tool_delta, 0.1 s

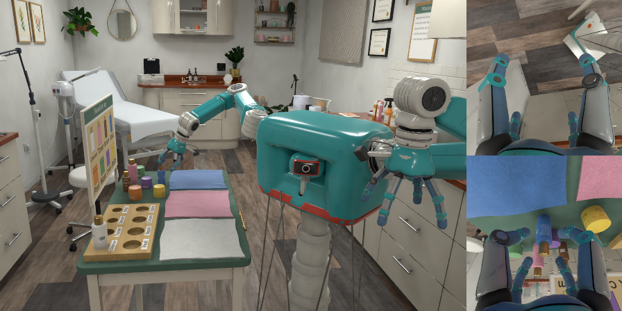R -277 502 1512, -45 89 3, -67 -32 -67, 60, tips 0 -37 123, 36 0 123, 0 37 123, -37 0 123. L 324 290 631, -1 100 0, -66 -1 75, 126, tips 0 73 123, 73 0 123, 0 -73 123, -73 0 123. Base. Camera 1426, 1 29 96, 100 -2 0

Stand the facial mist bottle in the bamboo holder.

R499500523500500500501t500500501i501500500m500501500r500500500 L500500500 B500500500
